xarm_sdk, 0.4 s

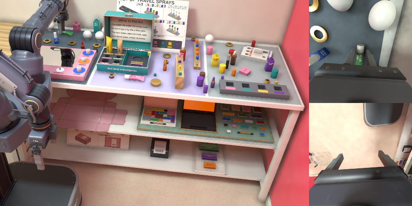R 310 -309 928, 0 0 -100, 0 100 0, 110. L -11 840 805, -7 0 -100, 11 99 -1, 32. Base. Camera 693 -1064 1749, -4 79 -61, 100 8 5
right.set_servo_cartesian([309.9, -308.6, 928.2, -179.9, -0.1, -180.0])
right.set_gripper_position(850)
left.set_servo_cartesian([-11.0, 840.3, 805.4, -179.7, -3.9, 173.8])
left.set_gripper_position(246)
base.move(0.0, 0.0, 0.0)

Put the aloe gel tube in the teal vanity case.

right.set_servo_cartesian([310.1, -308.6, 928.1, -180.0, -0.1, -180.0])
left.set_servo_cartesian([-11.3, 840.7, 794.4, -179.7, -3.9, 173.7])
base.move(0.1, 0.0, 0.0)
